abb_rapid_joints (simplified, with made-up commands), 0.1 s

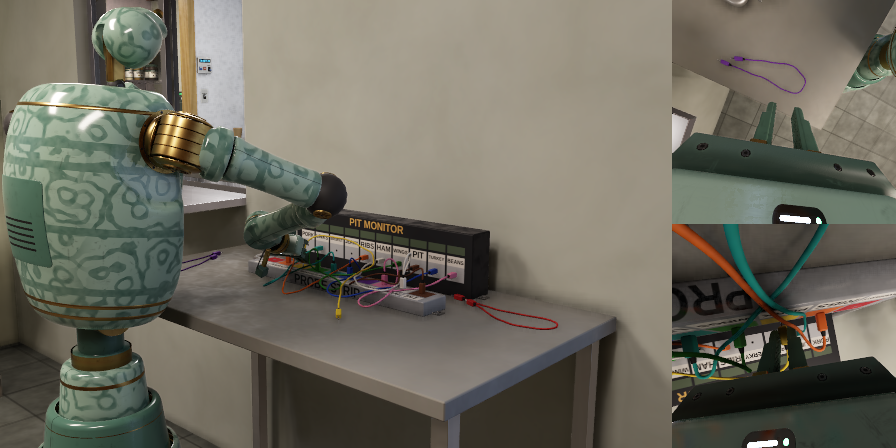R joints 75 26 -108 103 17 -76 -59, 554 -42 880, 85 22 -48, -26 97 -1, 11. L joints 81 88 -59 120 145 -110 -7, 367 368 1085, 7 -29 -96, -97 -24 0, 23. Torso joints 331. Base. Camera -766 -1448 1311, 71 69 -18, 70 -72 0
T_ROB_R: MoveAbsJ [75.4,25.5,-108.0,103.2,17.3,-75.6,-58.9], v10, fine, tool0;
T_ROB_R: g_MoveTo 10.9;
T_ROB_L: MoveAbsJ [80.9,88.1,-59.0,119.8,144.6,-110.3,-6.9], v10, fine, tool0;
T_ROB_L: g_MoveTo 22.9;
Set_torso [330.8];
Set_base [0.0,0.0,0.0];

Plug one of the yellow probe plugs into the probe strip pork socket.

T_ROB_R: MoveAbsJ [74.8,24.7,-108.8,100.7,17.8,-73.1,-59.4], v150, fine, tool0;
T_ROB_R: g_MoveTo 0.0;
T_ROB_L: MoveAbsJ [81.0,87.5,-59.0,119.2,144.7,-110.8,-6.7], v30, fine, tool0;
Set_torso [329.8];
